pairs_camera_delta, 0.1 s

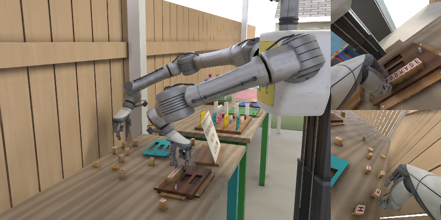R -221 136 1651, 1 98 21, -58 17 -79, 25, tips 14 22 133, 17 79 135, 7 47 80, -11 44 71. L 63 232 1294, 1 98 21, -92 -7 38, 7, tips 16 -34 134, 17 -65 136, 7 -49 67, -11 -46 60. Base. Camera 543, -1 -98 -21

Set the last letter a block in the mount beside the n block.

R: position x=+2 y=+8 z=-1 grip=-6 thumb thumb_x=+0 thumb_y=+4 thumb_z=+1 index index_x=-1 index_y=-4 index_z=+1 middle middle_x=+0 middle_y=+0 middle_z=+0 ring ring_x=+0 ring_y=+0 ring_z=+0 | L: position x=+0 y=+0 z=+0 grip=-1 thumb thumb_x=+0 thumb_y=+1 thumb_z=+0 index index_x=+0 index_y=-1 index_z=+0 middle middle_x=+0 middle_y=+0 middle_z=+0 ring ring_x=+0 ring_y=+1 ring_z=+1 | base forward=+0 left=+0 turn_left=+0.0
